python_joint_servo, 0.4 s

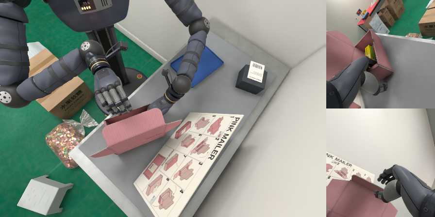R joints 48 30 -73 132 -31 -89 77, 517 -41 1135, 80 11 -59, 60 -5 80, 27, tips 15 26 125, 21 68 126, 4 68 125, -13 69 122, -27 71 109. L joints 43 34 -58 93 76 -61 -49, 507 78 877, 12 -2 -99, -4 100 -2, 41, tips 15 -22 124, 21 -84 126, 4 -72 125, -12 -73 121, -28 -75 109. Torso joints 768. Camera 716 -47 1617, -28 21 -94, 44 90 7
right.servo_j([0.844, 0.517, -1.274, 2.312, -0.544, -1.548, 1.352])
right.gripper.move(0.027)
right.move_thumb(0.015, 0.026, 0.125)
right.move_index(0.021, 0.068, 0.126)
right.move_middle(0.004, 0.068, 0.125)
right.move_ring(-0.013, 0.069, 0.122)
right.move_little(-0.027, 0.071, 0.109)
left.servo_j([0.751, 0.601, -1.008, 1.617, 1.321, -1.057, -0.857])
left.gripper.move(0.041)
left.move_thumb(0.015, -0.022, 0.124)
left.move_index(0.021, -0.084, 0.126)
left.move_middle(0.004, -0.072, 0.125)
left.move_ring(-0.012, -0.073, 0.121)
left.move_little(-0.028, -0.075, 0.109)
torso.move(0.768)

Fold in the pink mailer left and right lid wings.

right.servo_j([0.839, 0.683, -1.063, 2.414, -0.121, -1.499, 1.434])
right.gripper.move(0.036)
right.move_thumb(0.015, 0.021, 0.125)
right.move_index(0.021, 0.072, 0.126)
right.move_middle(0.004, 0.072, 0.125)
right.move_ring(-0.013, 0.073, 0.122)
right.move_little(-0.027, 0.075, 0.109)
left.servo_j([0.778, 0.664, -0.913, 1.741, 1.379, -1.098, -0.627])
left.gripper.move(0.037)
left.move_thumb(0.016, -0.022, 0.124)
left.move_index(0.021, -0.074, 0.125)
left.move_ring(-0.012, -0.074, 0.121)
